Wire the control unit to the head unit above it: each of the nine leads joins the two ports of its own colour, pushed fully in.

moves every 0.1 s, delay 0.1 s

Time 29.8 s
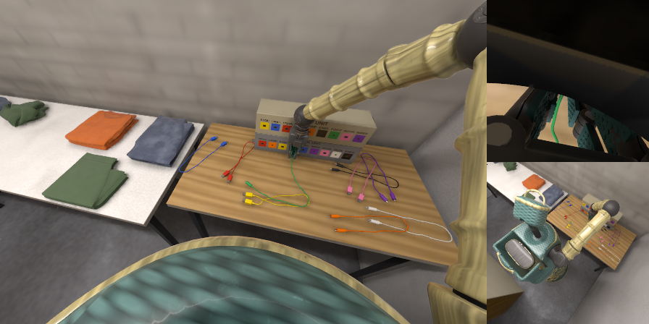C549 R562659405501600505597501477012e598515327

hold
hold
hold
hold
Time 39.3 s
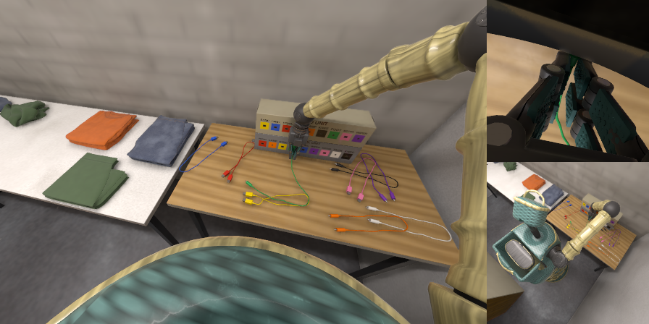C549 R562658403500600498598499479008e600516328

hold
hold
hold
R501501504
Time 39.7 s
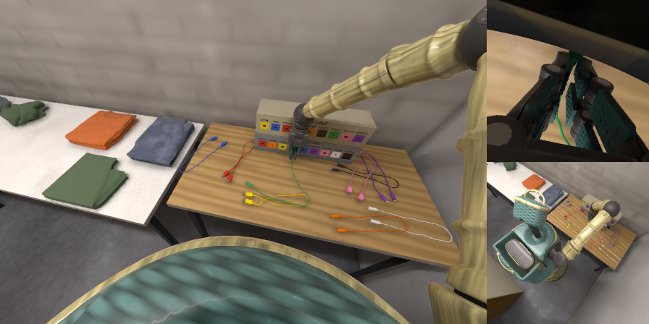C549 R562658402500600499598499479008e599515327

hold
hold
R501501506
R502501508
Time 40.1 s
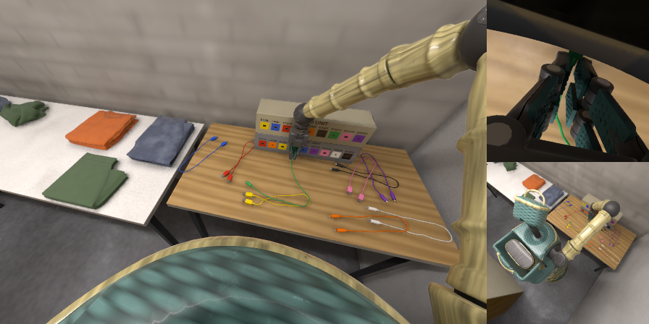C549 R562658402500600499598499479008e599515327

R502501510
R503501512
R503501515
R504501517
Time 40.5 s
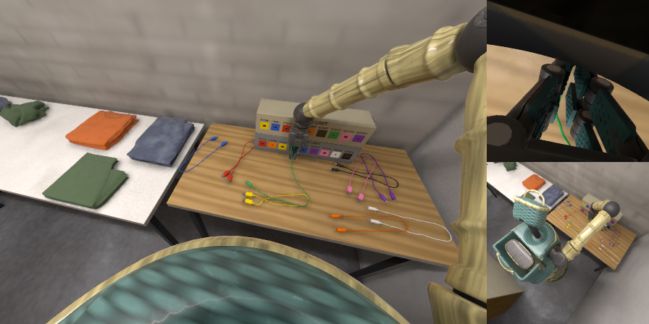C549 R562658403500600497598499479008e599516328

R504501519
R505501521
R500503503500500500500
hold
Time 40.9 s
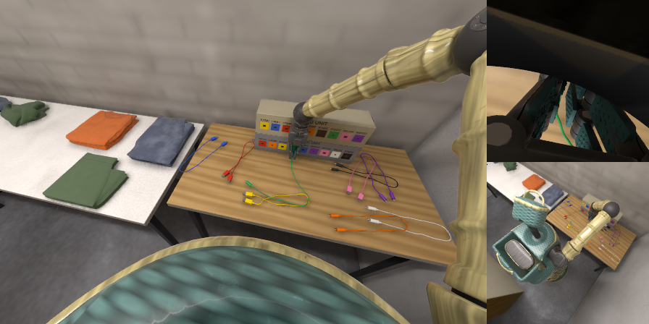C549 R562658404500600495598499479008e600518329

hold
hold
hold
hold
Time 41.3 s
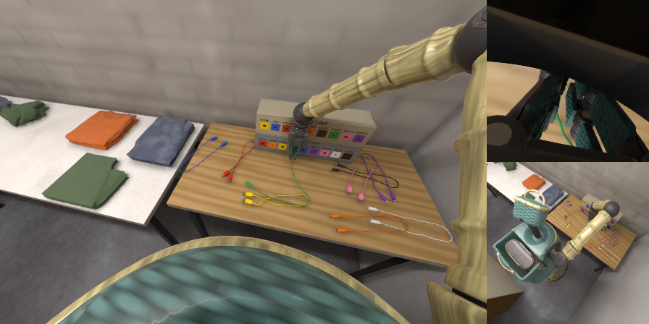C549 R562658402500600495598499479008e599517328

R500502502
R500502501501500500520
R500502500
hold
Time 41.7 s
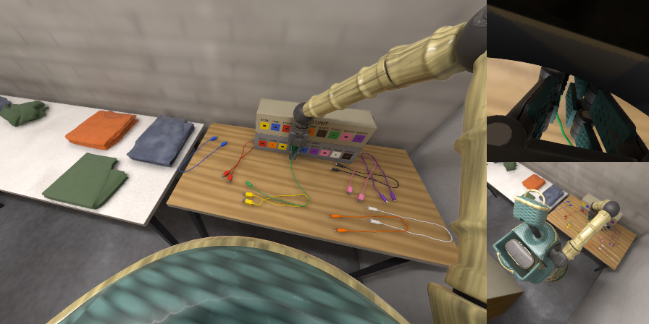C549 R562658402500600496598499479011e599516328

R499500499
R499496499
R499488498
R499477497
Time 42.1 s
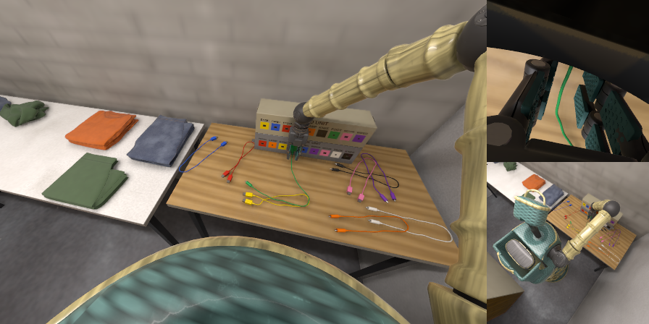C549 R562658401500600496598499479028e599516327

R497459494500499500500e506475483
R492445491500495500520e507468476
R482444488500480500500e507471477
R470454488501464500500e506480483
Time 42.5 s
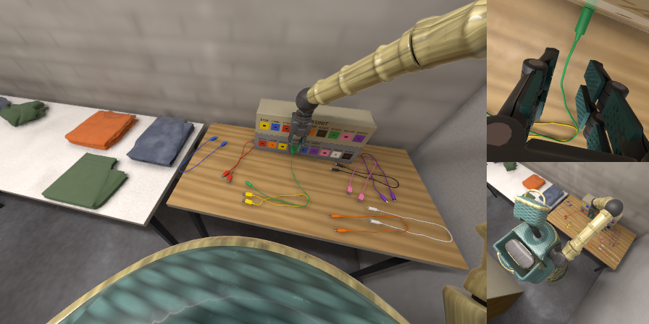C549 R559639399500600497599499486040e600505320

R458477490501455501500e502495496
R450499492501451501500e496510509
R449517494501450501500e494521518
R450526495501451502500e493528522
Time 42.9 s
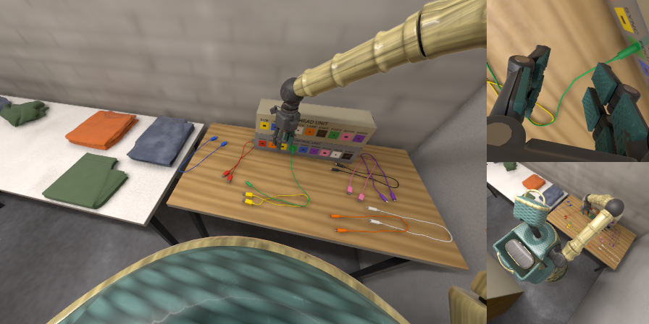C549 R540631394501600500586499552048e601502318

R451531495501451503500e493534524
R452532495501451503500e492537525
R453531495501451503500e490538524
R451530495500451503500e487540524
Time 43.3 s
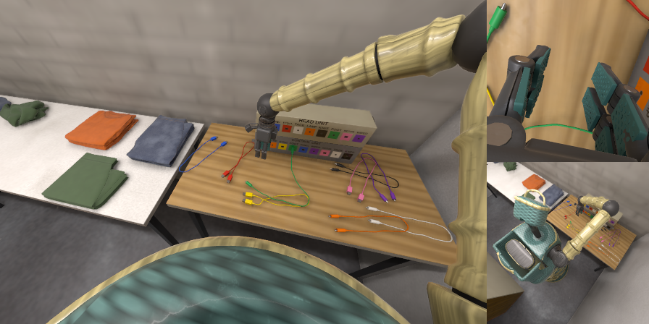C549 R519644392498600501528500596048e597516328

R450528494500451503500e484541523
R450525494500451503500e481541522
R451522493499453503500e478537519
R452518493499458502500e474533517
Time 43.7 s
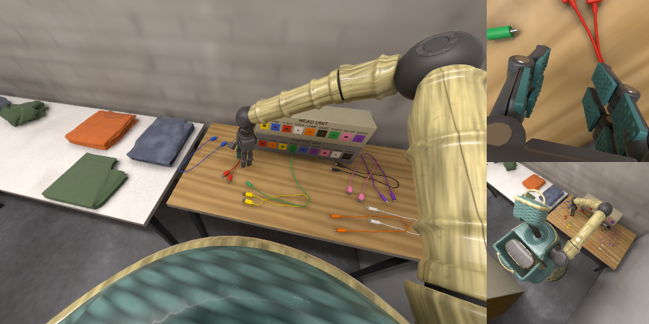C549 R501655390495600498464500593048e590533338

R462512493500471501500
R474506495500485501500
R487501497
R497500499500499501500
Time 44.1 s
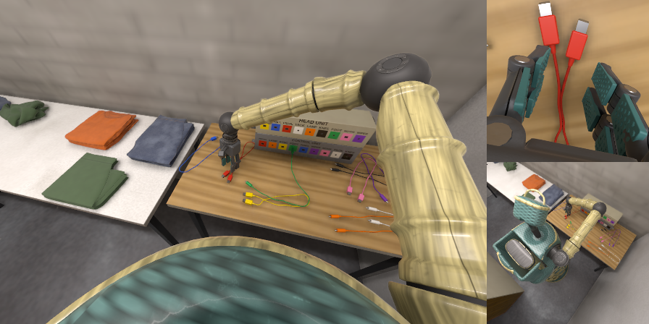C549 R483660387495600494426500567048e580543343

R501500500
hold
R500500500500500500478
R501502501502500498500
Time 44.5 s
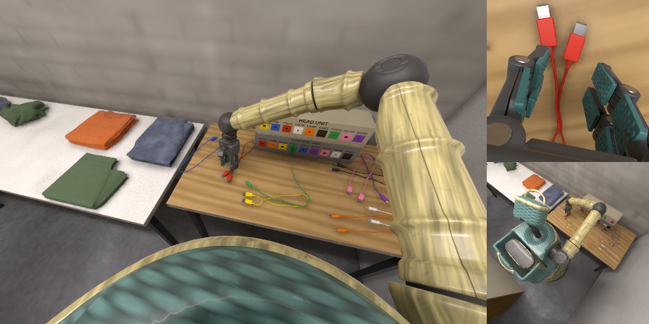C549 R483661387495600494426500567048e579544344

R502507503503501497500
R502513504504501496500
R503519504504500497500
R502517501502500498500e495509503
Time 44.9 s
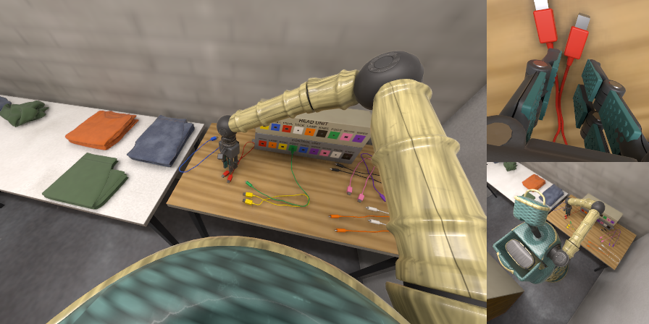C549 R484665389499600499426500568026e576542344

R501511500e499508502
R501505500
hold
hold
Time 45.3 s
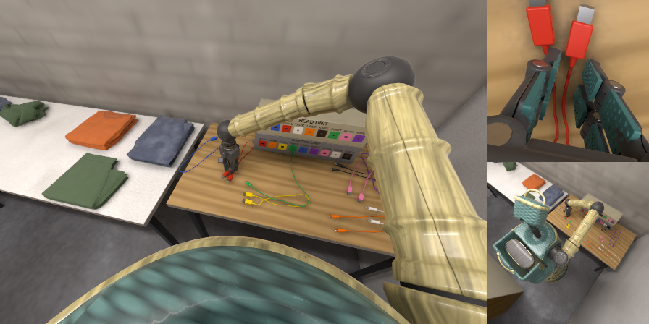C549 R484669389500600500426500568026e574545345

R500501500500500500474
hold
hold
hold
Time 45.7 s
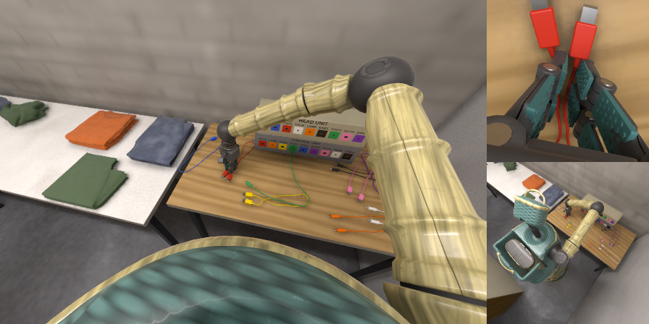C549 R484669389500600500426501568012e574545345

hold
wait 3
R500500500500500500514
R499499499
R497499496
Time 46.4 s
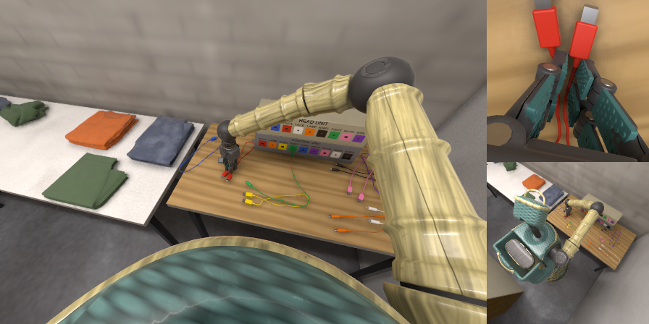C549 R484669389500600500426501568013e574545345

R495500494
R496501496
hold
R500501500
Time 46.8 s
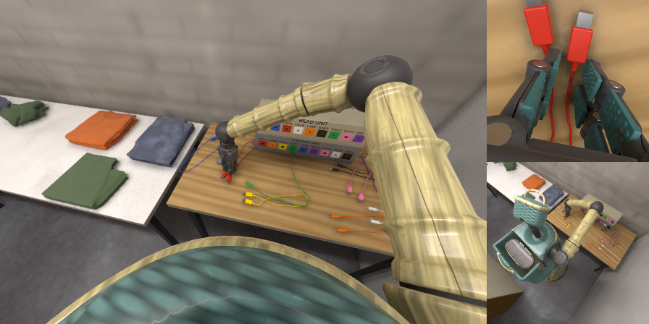C549 R483669387500600500426501568026e573545345

R500501500500500500474
hold
hold
hold
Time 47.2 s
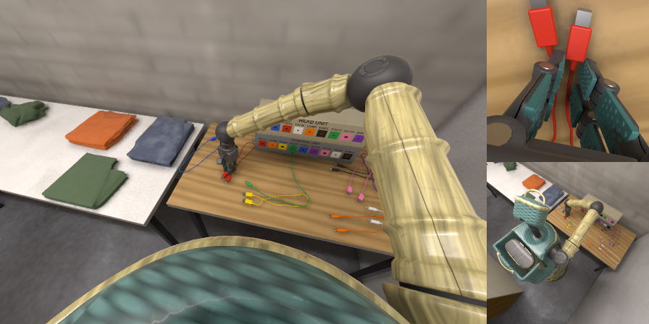C549 R483669387500600499426501568017e573545345

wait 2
R499501500501500501511
hold
R500501500500500500500
hold
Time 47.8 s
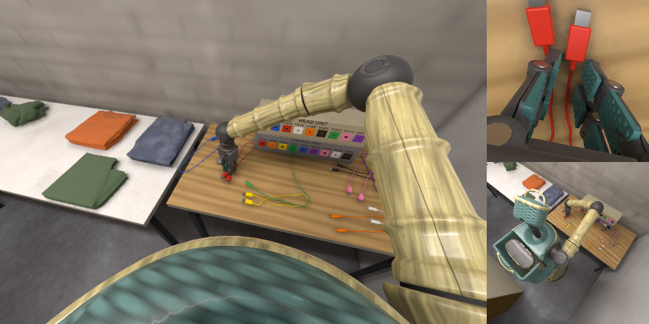C549 R483669387500600500426500568029e573544345

R500501499
R500499499
R499499498500498500500
R497499496500496500500
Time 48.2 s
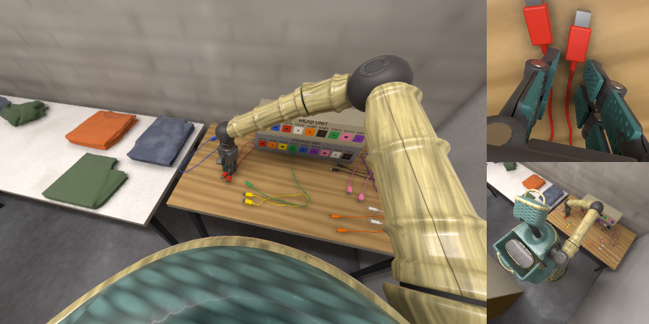C549 R483669387500600500426500568028e573544345

R497500496500495500500
R499502498
hold
R500501500
